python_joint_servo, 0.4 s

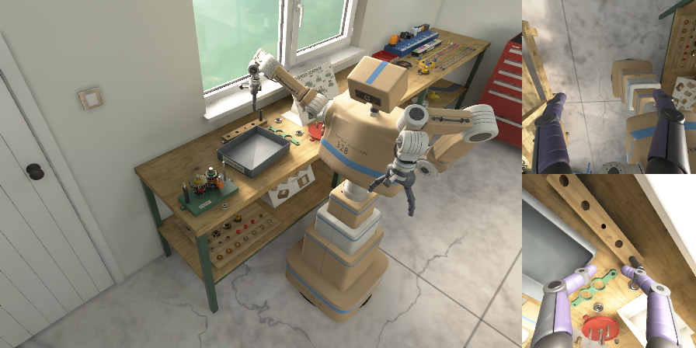R joints 151 54 67 72 70 38 -95, 21 -737 169, 0 0 -100, -70 -71 0, 36, tips 0 -27 146, 0 26 147. L joints 164 23 -134 97 -84 61 -129, 328 280 367, 0 0 -100, 0 -100 0, 126, tips 0 75 146, 0 -74 147. Torso joints 451. Base. Camera 1160 542 1151, -51 -55 -66, -73 68 0
right.servo_j([2.635, 0.948, 1.175, 1.253, 1.225, 0.656, -1.662])
right.gripper.move(0.036)
right.move_thumb(0.000, -0.027, 0.146)
right.move_index(0.000, 0.026, 0.147)
left.servo_j([2.867, 0.406, -2.331, 1.700, -1.463, 1.069, -2.255])
left.gripper.move(0.126)
left.move_thumb(0.000, 0.075, 0.146)
left.move_index(0.000, -0.074, 0.147)
torso.move(0.451)
base.move(0.000, 0.000, 0.000)

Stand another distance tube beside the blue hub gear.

right.servo_j([2.631, 0.944, 1.176, 1.258, 1.226, 0.654, -1.664])
right.move_index(0.000, 0.026, 0.146)
left.servo_j([2.866, 0.407, -2.334, 1.699, -1.463, 1.068, -2.258])
base.move(-0.068, -0.025, 0.000)
